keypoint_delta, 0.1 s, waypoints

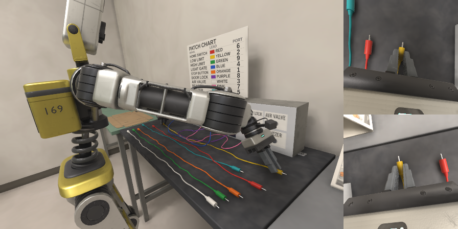R 302 343 466, 32 82 -47, -83 0 -56, 12. L -104 351 1120, -23 82 53, 92 0 40, 12. Base. Camera 371, -3 26 97, 99 12 0

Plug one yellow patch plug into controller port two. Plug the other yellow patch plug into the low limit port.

R485460511503500506526500515 L496484498506500498526500512 B500500500
